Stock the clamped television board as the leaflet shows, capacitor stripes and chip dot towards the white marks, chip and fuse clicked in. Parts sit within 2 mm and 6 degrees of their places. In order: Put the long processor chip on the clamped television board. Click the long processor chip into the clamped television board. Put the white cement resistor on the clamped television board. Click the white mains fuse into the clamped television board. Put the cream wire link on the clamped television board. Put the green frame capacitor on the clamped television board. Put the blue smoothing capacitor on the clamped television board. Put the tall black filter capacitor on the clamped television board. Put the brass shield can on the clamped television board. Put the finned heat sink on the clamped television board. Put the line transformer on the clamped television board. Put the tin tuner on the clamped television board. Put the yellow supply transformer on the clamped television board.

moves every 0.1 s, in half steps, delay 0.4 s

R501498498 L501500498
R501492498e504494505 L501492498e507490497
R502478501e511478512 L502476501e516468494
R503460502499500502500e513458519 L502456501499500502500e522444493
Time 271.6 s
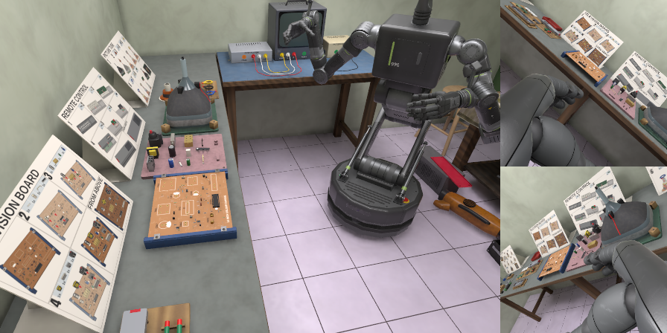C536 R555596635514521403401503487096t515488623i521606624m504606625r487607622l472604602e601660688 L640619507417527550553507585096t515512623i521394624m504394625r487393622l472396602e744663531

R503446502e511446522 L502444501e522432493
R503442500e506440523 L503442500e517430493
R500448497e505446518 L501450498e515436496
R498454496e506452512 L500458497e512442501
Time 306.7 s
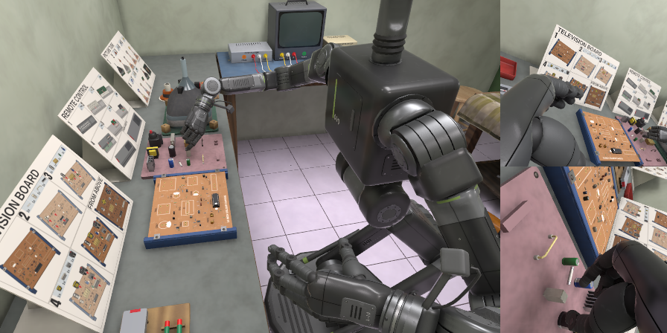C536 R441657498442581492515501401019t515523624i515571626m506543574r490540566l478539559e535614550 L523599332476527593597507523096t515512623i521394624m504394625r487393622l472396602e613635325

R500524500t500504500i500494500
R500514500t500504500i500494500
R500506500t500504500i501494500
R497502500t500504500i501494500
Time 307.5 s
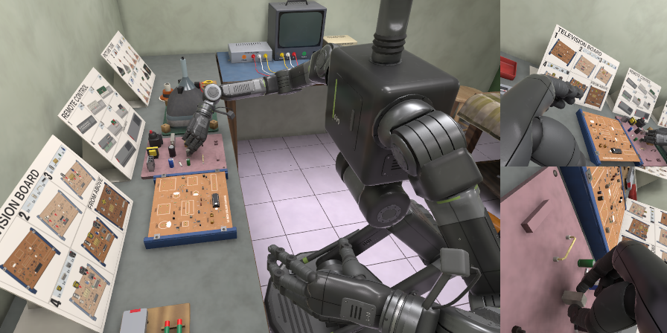C536 R442664499442581491516500401005t515531624i516560626m506543574r490540566l478539559e535617549 L523599332476527593597507523096t515512623i521394624m504394625r487393622l472396602e613635325

Rt500506498i501492497
Rt500508498i501492498m500500497r500500497l501500497
Rm500500497r500500497
hold
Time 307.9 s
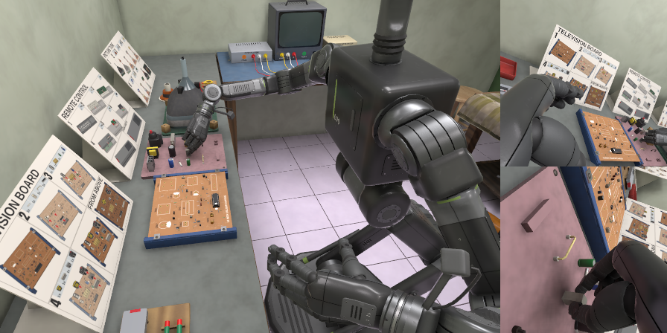C536 R442664499442581491516500401002t515533625i516557626m506543574r490540566l478539559e535618549 L523599332476527593597507523096t515512623i521394624m504394625r487393622l472396602e613635325

R498500499m500500497r500501498l500501498
hold
hold
R498486499
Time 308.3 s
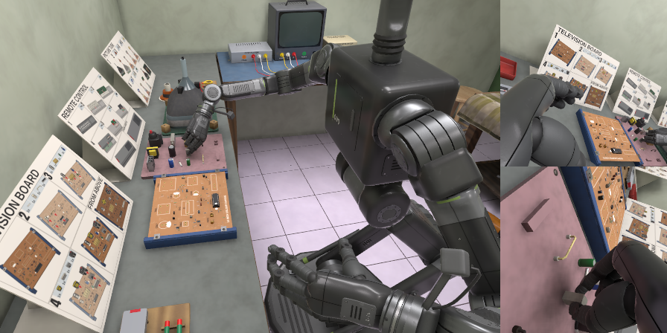C536 R442664499442581491516500401001t515534624i516557626m506543571r490540562l479539556e535618549 L523599332476527593597507523096t515512623i521394624m504394625r487393622l472396602e613635325

R500472497
R500452490500506500500
R504442476500514500500
R506446446500528500500
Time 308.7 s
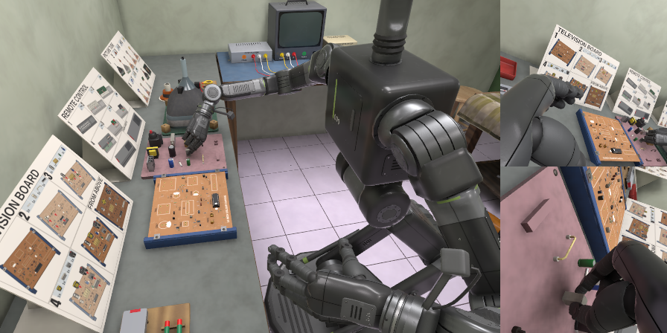C536 R442664498442581491516500401001t515534624i516556626m506543568r490541561l479540554e535617549 L523599332476527593597507523096t515512623i521394624m504394625r487393622l472396602e613635325

R511462415501540498500
R513476394498546499500
R513488392497548500500
R512498389500552500500
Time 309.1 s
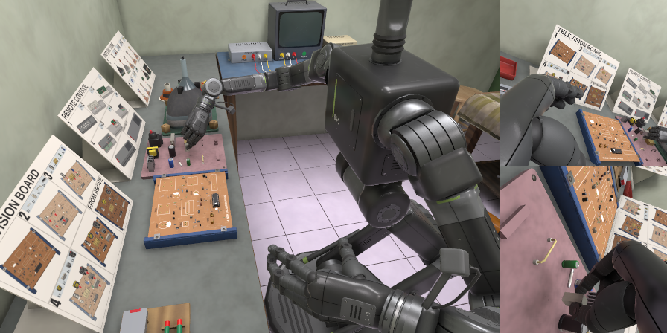C536 R443654495442581495510500400001t515534624i516556626m506543568r490541561l479540554e535613552 L523599332476527593597507523096t515512623i521394624m504394625r487393622l472396602e612635325

R510498385500556500500
R510498382500558500500
R509498379500560500500t502507499r500501499
R510498378500560500500
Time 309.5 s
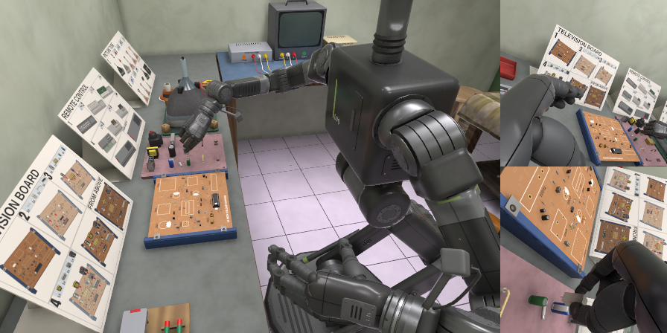C536 R445650475443581513478500402001t515534624i516556626m506543568r490541561l479540554e530622543 L523600332476527593597507523096t515512623i521394624m504394625r487393622l472396602e613635325

R511500380500558500500
R512502379500558500500
R512502379501558498500
R510502385503556500500
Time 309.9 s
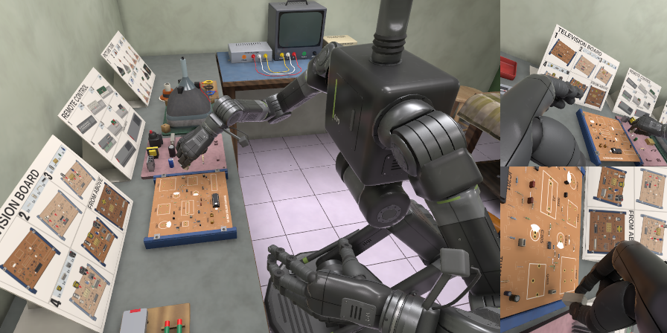C536 R448650452453582534442500419002t515534625i516556626m506543568r490541560l479540554e519640513 L523600331476527593597507523096t515512623i521394624m504394625r487393622l472396602e612635325

R510502388503554500500e478466343
R511508398501550498500e472450373
R509514414500542500500e470442401
R504524442500530500500e477454435
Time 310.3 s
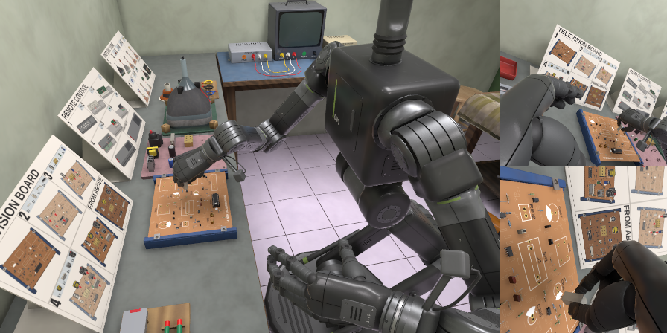C536 R451650428470582549414500448002t515533625i516556626m506543568r490542560l479540554e513643477 L523600331476527593597507523096t515512623i521394624m504394625r487393622l472396602e613635325

R502528470500518500500e487472466
R501524488498508499500e492486487
R501512498
hold
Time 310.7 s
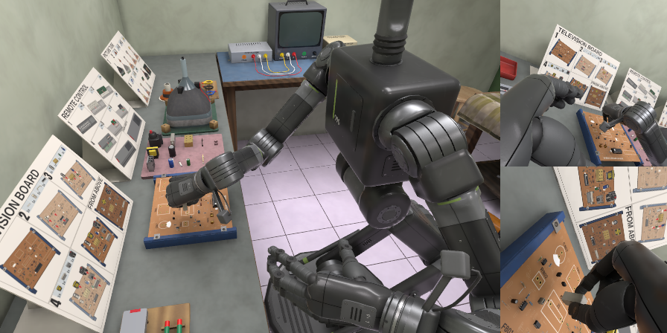C536 R453651410486581557403500476002t515533625i516556626m506543568r490542560l479540554e509635459 L523600331476526593597507523096t515512623i521394624m504394625r487393622l472396602e613635325

hold
R499498502500500500500
R497500500
R494500498499504494500
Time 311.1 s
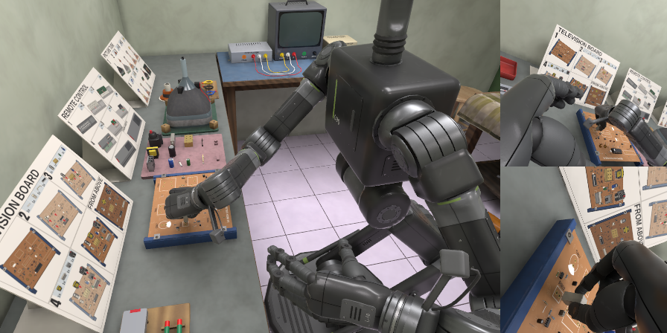C536 R454656406491581558401500485002t515533625i516556626m506543568r490542560l479540554e507631455 L523600331476527593597507523096t515512623i521394624m504394625r487393622l472396602e613635325

R492502494500506490500e489480485
Re485480490
R497502500500502497500
R499504502e492492504
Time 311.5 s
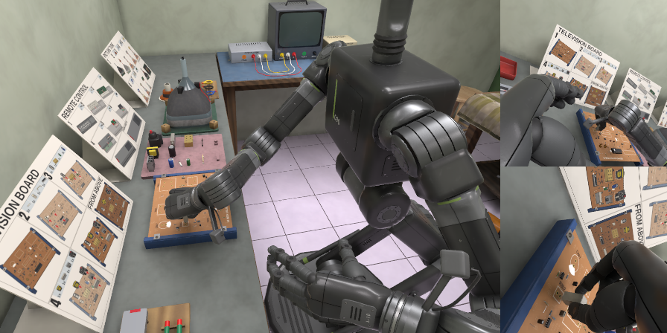C536 R454656406491581558401500485002t515533625i516556626m506543568r490542560l479540554e507631455 L523600331476526593597507523096t515512623i521394624m504394625r487393622l472396602e613635325

R499508502e492492504
R499508502e492492504
R500510503e493496503
hold
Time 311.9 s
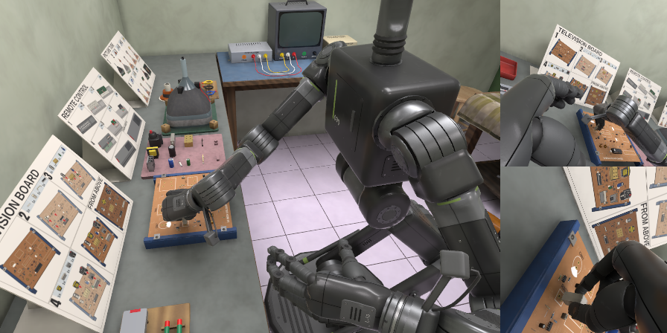C536 R453657405496582557401505487002t515533625i516556626m506543568r490542560l479540554e505628454 L523600331476526593597507523096t515512623i521394624m504394625r487393622l472396602e613635325

hold
hold
hold
hold
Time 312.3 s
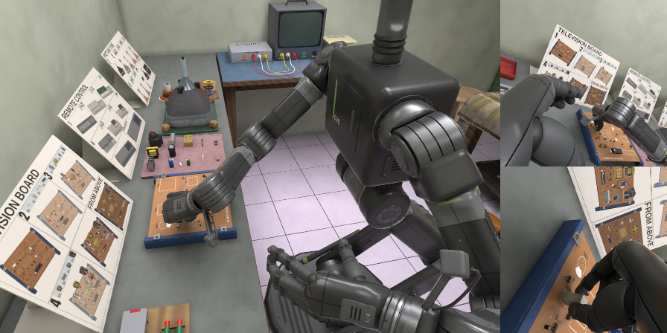C536 R453659405496582558401504487002t515533625i516556626m506543568r490542560l479540554e503627455 L523600331476526593597507523096t515512623i521394624m504394625r487393622l472396602e613635325

R500500503
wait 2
R500498503t500506498i501495498
Rt500502500i500498500e492490501
R499496502t500499500i500501500
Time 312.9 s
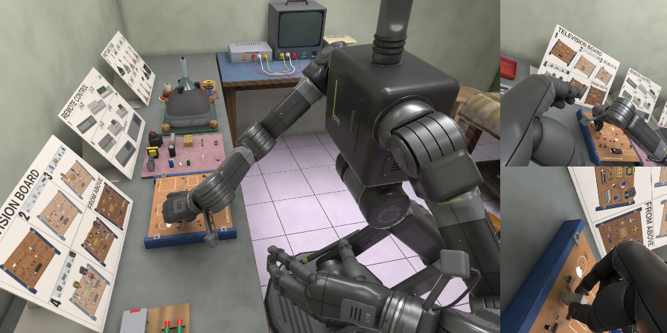C536 R453659405496582557401504487002t515533625i516556626m506543568r490542560l479540554e503627455 L523600331476526593597507523096t515512623i521394624m504394625r487393622l472396602e612635325

Rt500498500i500501500e489486502
Rt500498500i500501500
Rt500498500i499502500e489488502
R500496503t500495500i499507500m500500501r500500501l500500501
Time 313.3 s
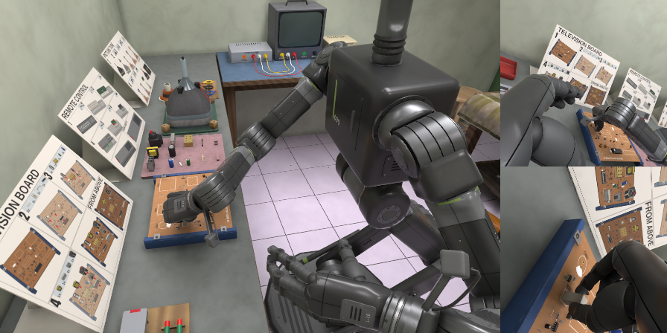C536 R453659405496582557401504487002t515534625i516557626m506543568r490542560l479540554e503627455 L523600331476527593597507523096t515512623i521394624m504394625r487393622l472396602e613635325

R500492503t500497499i499506499m500500502r500500502l500500502e488486504
R499484502t500499499m500499504l500500503e487482501
R498476503r500500502l500500502e483478503
R496472512t500501500m500500503r500500502l500500502e480476511
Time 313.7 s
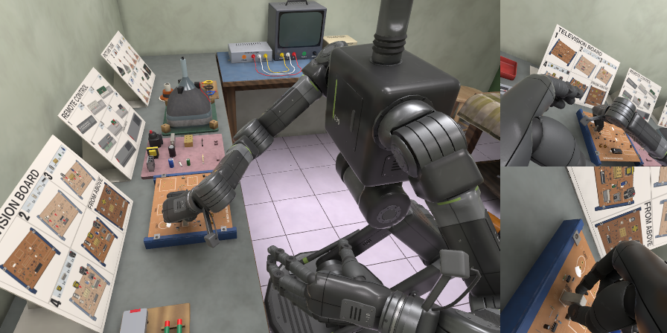C536 R453658405496582557401504487006t515531625i516559626m506543568r490542560l479540554e500624456 L523600331476526593597507523096t515512623i521394624m504394625r487393622l472396602e613635325

R494470523t500501500m500500502e475474522
R491478533r500500502e474476533
R490490542m500501502l500499501e475480539
R493498531e485488528
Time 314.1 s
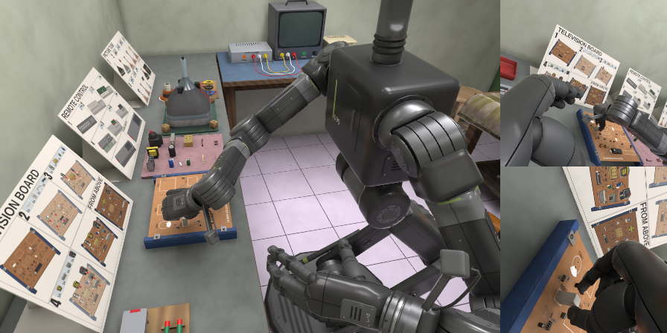C536 R453655405496582557401504487010t515529624i515564625m506543572r490542562l478540557e497620458 L523600331476527593597507523096t515512623i521394624m504394625r487393622l472396602e613635325

Ri500499500r500499501
Rl501500501
Rr500499501l501500501
hold
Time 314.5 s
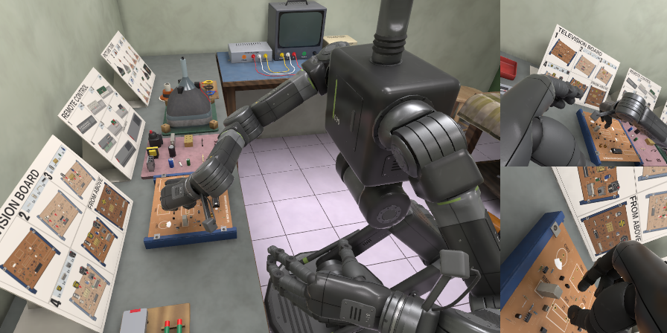C536 R451652412496582557401504487010t515529624i515564626m507543574r490542564l478540558e492616465 L523600331476526593597507523096t515512623i521394624m504394625r487393622l472396602e613635325

Rt500499500i500502500
Rt500490502i499512502
Rt500476502i499527502
Rt500465500i500536499
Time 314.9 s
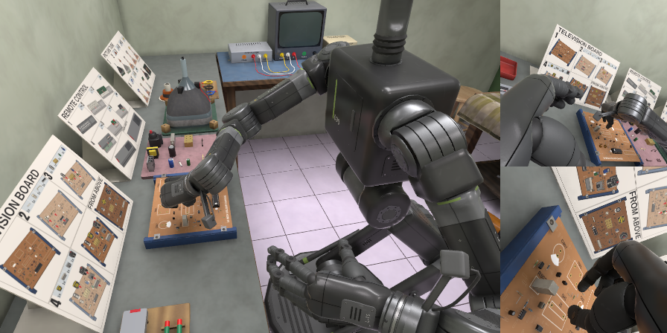C536 R451652412496582557401504487009t515529624i515564626m507544574r490540566l479539560e492616465 L523600331476526593597507523096t515512623i521394624m504394625r487393622l472396602e613635325

Rt500468497i501529496
hold
hold
hold
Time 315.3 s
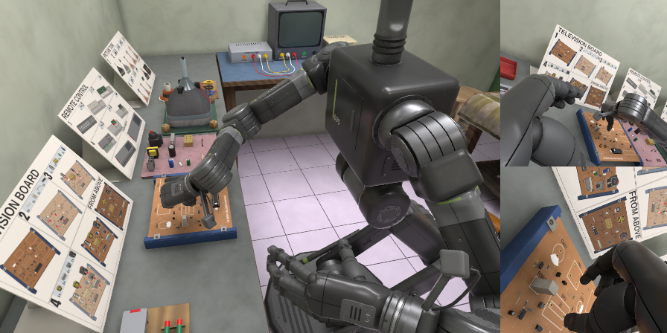C536 R451652412496582557401504487044t515508627i514589628m507544575r490540566l479539560e492616465 L523600331476526593597507523096t515512623i521394624m504394625r487393622l472396602e613635325

hold
R496502524497484500500t500505501i500495501
R492504546496468499500t500510501i500489501
R490506564496456499500t500514501i500488501
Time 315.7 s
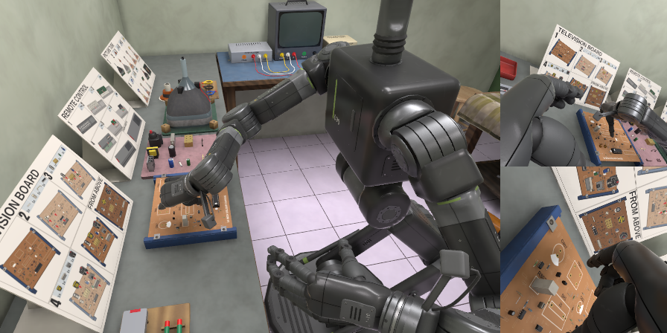C536 R451652412496582557401504487071t515488623i515605624m507544575r490540566l479539560e493616465 L523600331476526593597507523096t515512623i521394624m504394625r487393622l472396602e613635325

R489506568494450498500t500512498i500487495
R487508574494444498500t500511492i500487487
R485508577494442498500t501512484i501487483e514484647
R483508583492440497500t501510485i501490488e526472650
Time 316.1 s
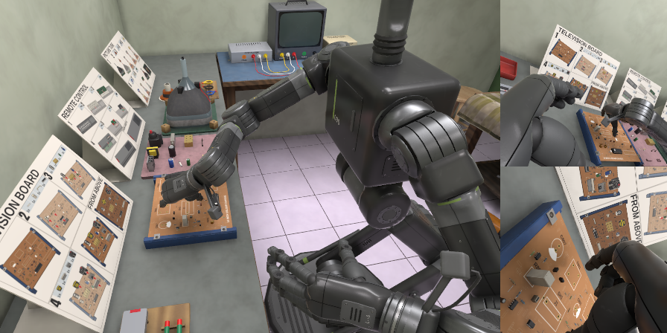C536 R450653419486583554405504469057t515498624i515595625m507544575r490540566l479539560e491618479 L523600331476526593597507523096t515512623i521394624m504394625r487393622l472396602e613635325

R482508588493438495500t500507490i500497494e540464652
R483508591492434494500t500505496i500498499e551454643
R481510589492434494500e554446628
R480508588495436494500t500504499i501493498m500500499l500500499
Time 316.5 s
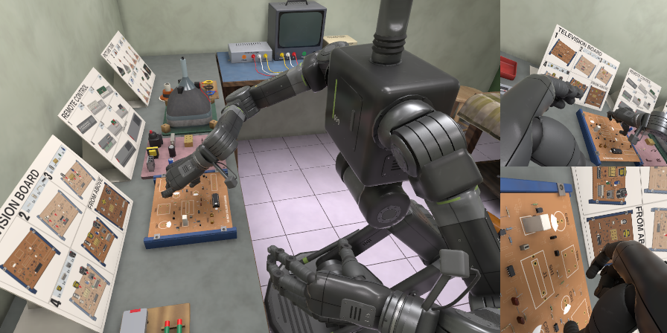C536 R446655434468585541425504434032t516514611i516577609m507544575r490540566l479539560e494616508 L523600331476526593597507523096t515512623i521394624m504394625r487393622l472396602e613635325

R480508584495440494500t500501500i500499500m499500500l500499500
R479506576495444494500
R479506568496452495500t500499500
R478506566496454495500i500501500
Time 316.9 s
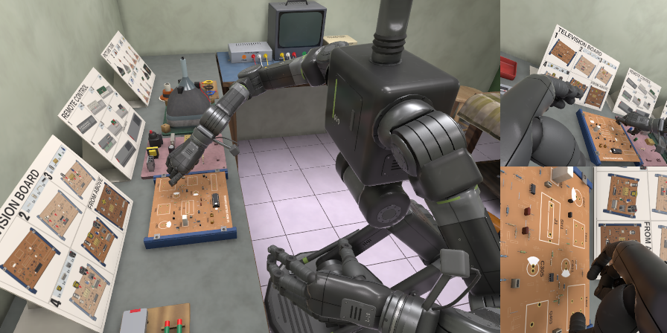C536 R443657451457588521462503408026t516519607i516574608m507544574r490540566l479539560e504605533 L523600331476526593597507523096t515512623i521394624m504394625r487393622l472396602e612635325

R480508567499452494500m501500500l500501500
R480508567499450494500
R480512567499448494500
R481516562499448494500
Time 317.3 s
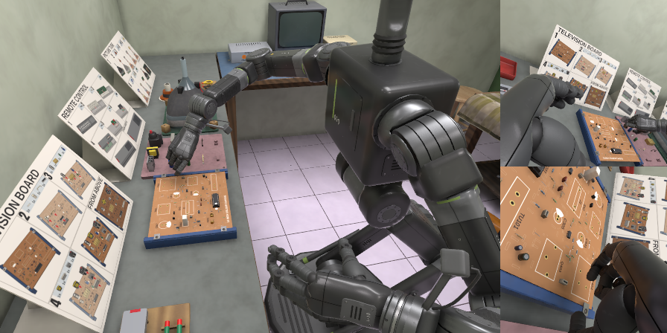C536 R439658465456590503497502400026t516519607i516575608m506544574r490540566l479538560e509597542 L523600331476527593597507523096t515512623i521394624m504394625r487393622l472396602e612635325

R483524552499456494500
R488530538501466496500
R494524523501480498500
R499512509500490500500
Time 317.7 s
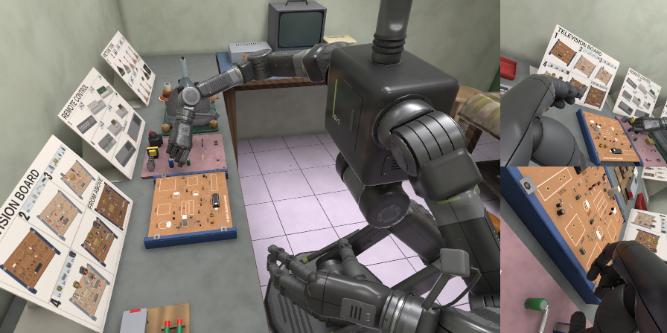C536 R436661478461591488531501405026t516519607i516575608m507544574r490540566l478539560e509599541 L523600332476527593597507523096t515512623i521394624m504394625r487393622l472396602e612635325

hold
R500498500
hold
R500500500
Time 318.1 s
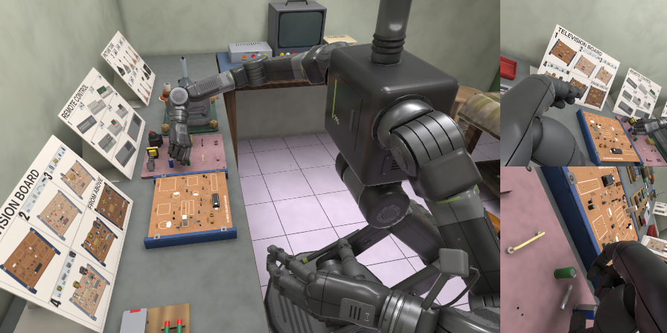C536 R434665483465592481547500412026t516519607i516575608m507544574r490540566l478539560e506602537 L523600332476527593597507523096t515512623i521394624m504394625r487393622l472396602e612635325

R500510503503502500500
R502518504
R500520503
R500518500
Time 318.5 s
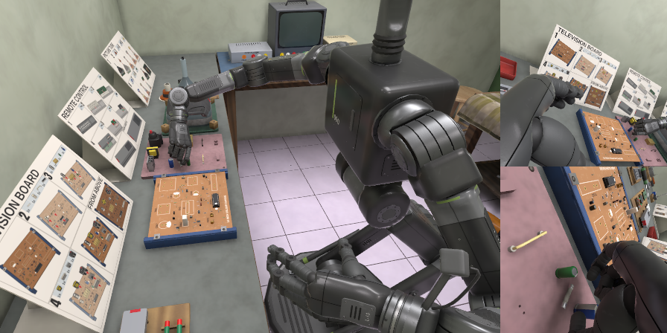C536 R434665483465592481547500412026t516519607i516575608m507544574r490540566l478539560e506602537 L523600332476527593597507523096t515512623i521394624m504394625r487393622l472396602e612635325

R500514500
R500508500
hold
R500500500
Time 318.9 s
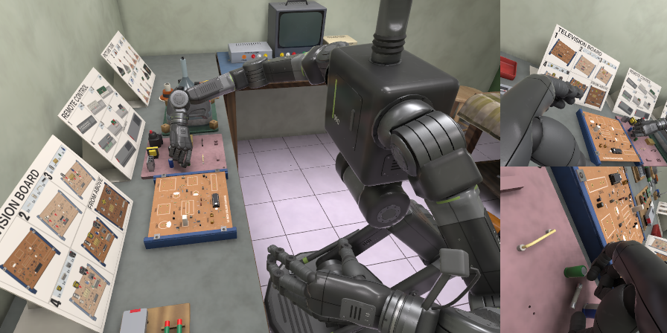C536 R434669483466592482546500411026t516519607i516575608m507544574r490540566l478539560e506604536 L523600332476527593597507523096t515512623i521394624m504394625r487393622l472396602e612635325

hold
hold
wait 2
R499498502
hold
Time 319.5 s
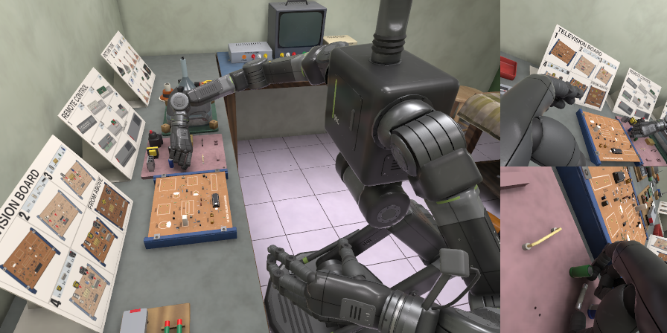C536 R434670483465592483546501411026t516519607i516575608m507544574r490540566l478539560e506604536 L523600332476527593597507523096t515512623i521394624m504394625r487393622l472396602e612635325

hold
R500498500
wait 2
Rt501504500i501496500
Rt501505500i501495500
hold
Ri500495500
Ri500495500
Rt500502500i500495500
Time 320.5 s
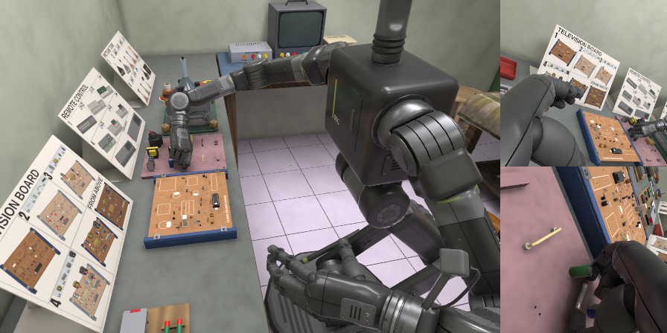C536 R434670483465592483546501411022t517521607i517572608m507544574r490540566l478539560e506604536 L523600332476527593597507523096t515512623i521394624m504394625r487393622l472396602e612635325

Rt500503500i500498500
Rt500501499i500499499m500500499
Rt500502498i500497498m500500497r500500497l501500498
hold
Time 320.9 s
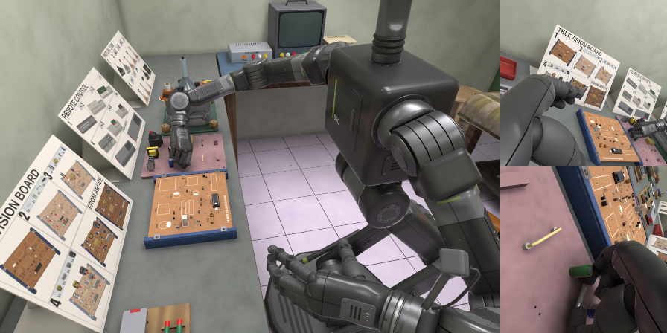C536 R434670483465592482546501411017t517523607i517567608m507544574r490540566l478539560e506604536 L523600332476527593597507523096t515512623i521394624m504394625r487393622l472396602e612635325

Rt500503499i500496499m500500497l501500497
Rm500500497r500500497
Ri501496499m500500497l500500498
Rm500500497r500500497l500500498
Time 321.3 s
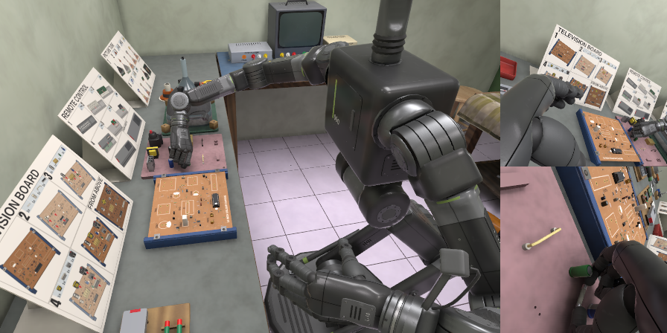C536 R434670483465592483546501411016t517524606i517567607m507544572r490540564l479539558e506604536 L523600332476527593597507523096t515512623i521394624m504394625r487393622l472396602e612635325

hold
Rm500500498r500501499
Rt500501499i500498499m500500499
Rt500499500i499500500m500500501r500500501l500500501
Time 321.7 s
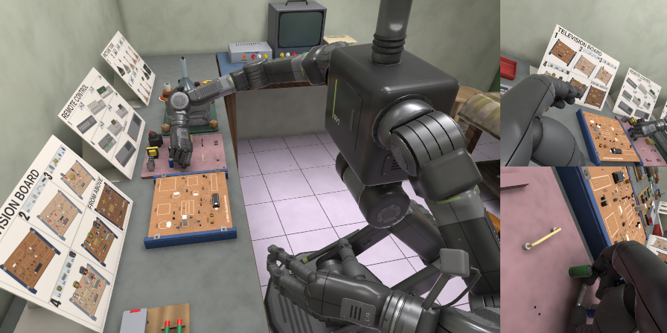C536 R434670483465592482546500411016t517525607i517567608m507544568r490540561l479539556e506604536 L523600332476527593597507523096t515512623i521394624m504394625r487393622l472396602e612635325

Ri500501500
Rt500498500i500502500
Rt500497500i500503500
Rt499496500i499504500
Rt499498500i499504500m500500503r500500502l500500502
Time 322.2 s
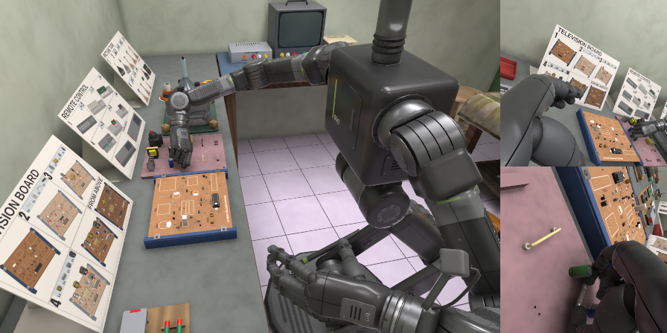C536 R435670483466592482546500411016t517524607i517567608m507544568r491541560l479539555e506604536 L523600332476527593597507523096t515512623i521394624m504394625r487393622l472396602e612635325

Rt500499500m500500504r499500503
Rm500500505r499501503
Rr500500502l500500502
Rr500500502
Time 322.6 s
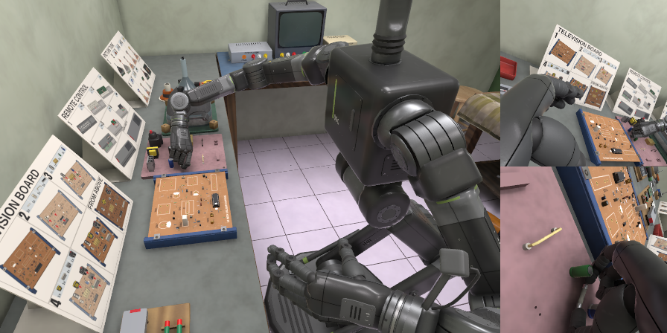C536 R435670483466592483546501411022t516521607i517571608m507544568r491540561l479539556e506604536 L523600332476527593597507523096t515512623i521394624m504394625r487393622l472396602e612635325

hold
R500500500
R498502499500498500500r500500501l501500501
R498504499
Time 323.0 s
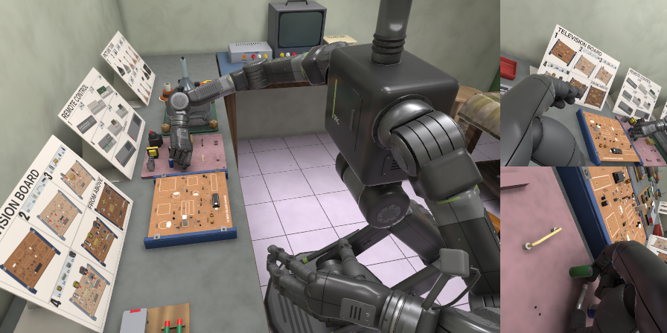C536 R434670483465592483546501411023t517520607i516573608m507544574r490540565l478539559e506604536 L523600332476527593597507523096t515512623i521394624m504394625r487393622l472396602e612635325

hold
hold
Rt500504499i500496500
Rt500506499i500495500
Rt500505500
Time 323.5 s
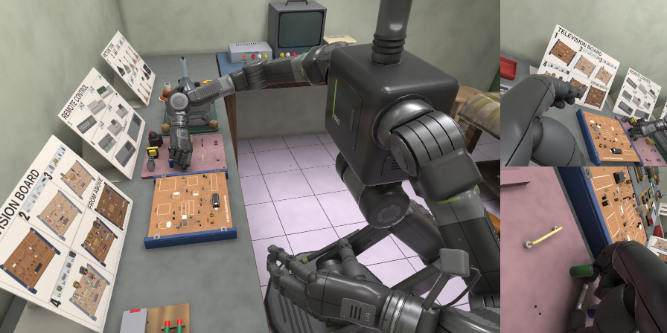C536 R434671483466592482547500412023t517520607i517573607m507544574r490540566l479539560e505604535 L523600331476527593597507523096t515512623i521394624m504394625r487393622l472396602e612635325

Ri500495500
Rt500498500i500499500
Rt500500499i500498499m500500498r500500498l500500498
Rm500500497r500500497
Rt500503499i500498499m500500497l500500497
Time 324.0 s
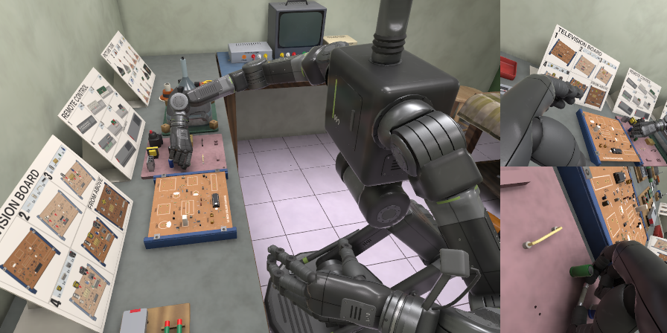C536 R434671483466592482547500412016t517525607i517568607m507544574r490540566l479539560e505605535 L523600331476527593597507523096t515512623i521394624m504394625r487393622l472396602e613635325

Rt500502500i500498500m500500497r500500497
Rm500500497l500500498
Rr500501498l500501498
hold
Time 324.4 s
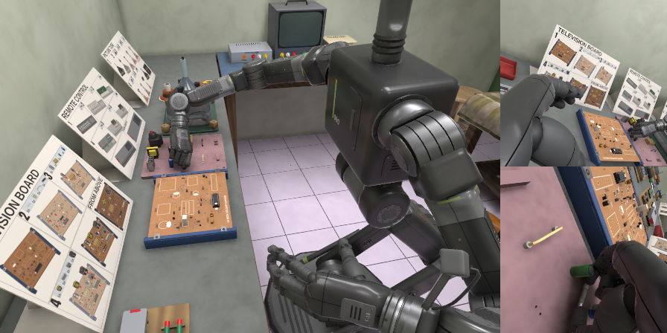C536 R434671483466592482547501412017t517524606i517568607m507544571r490540564l479539558e505605535 L523600331476527593597507523096t515512623i521394624m504394625r487393622l472396602e612635325

R500492500
R500480500
R500460500
R502444504499504502500
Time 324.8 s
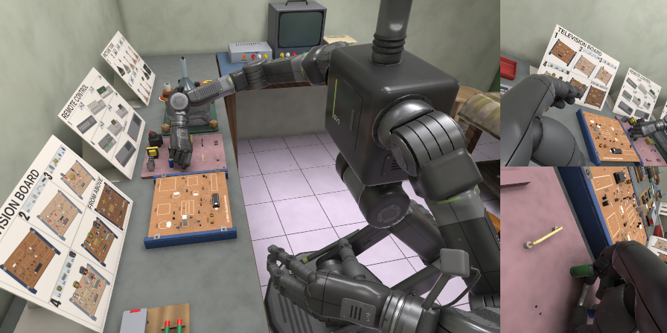C536 R434671483466592482547501412016t516525606i517568607m507544568r490541561l478540555e505604535 L523600332476527593597507523096t515512623i521394624m504394625r487393622l472396602e612635325

R513432516498508499500
R524426532498510499500e535460547
R540436550500514500500e553456560
R555454568500518500500e572458568
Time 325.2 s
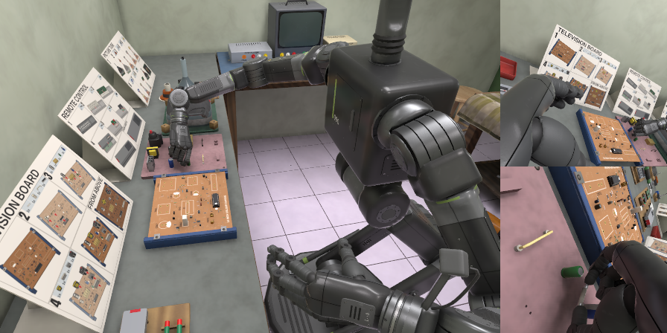C536 R435664483465592482546501411016t517525607i517568607m507544568r490541561l478540555e506602538 L523600331476527593597507523096t515512623i521394624m504394625r487393622l472396602e612635325

R564478579498520499500e586464565
R568492584498520499500e591464559
R565504585498520499500t501502499i501497499e588460549
R565512585500522500500
